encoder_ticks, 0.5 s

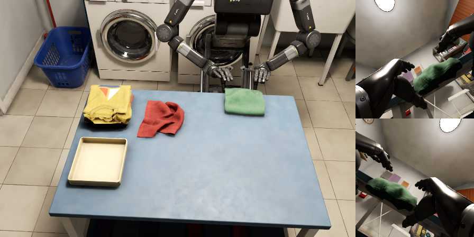R joints 11 32 -67 95 -110 -62 129, 416 -74 -5, 94 24 -24, 22 9 97, 96, tips 15 -12 123, 21 106 124, 4 106 125, -12 107 122, -28 104 102. L joints 11 30 -66 95 -111 -62 129, 416 62 -5, 94 -24 -23, -22 9 -97, 96, tips 15 12 123, 21 -105 124, 4 -106 125, -13 -107 122, -27 -101 104. Torso joints 286. Base. Camera 1620 -280 1034, -69 -2 -73, -4 100 2
2176,2417,1289,3131,793,1338,3518,96,15,-12,123,21,106,124,4,106,125,-12,107,122,-28,104,102,2168,2394,1300,3124,780,1348,3511,96,15,12,123,21,-105,124,4,-106,125,-13,-107,122,-27,-101,104,286,0,0,2048

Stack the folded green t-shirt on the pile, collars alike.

2239,2378,1287,3027,759,1322,3583,96,15,-12,123,21,105,125,4,107,125,-12,107,122,-28,104,102,2235,2355,1296,3016,744,1327,3580,96,15,12,123,21,-105,125,4,-106,125,-13,-106,122,-28,-105,102,287,0,0,2048
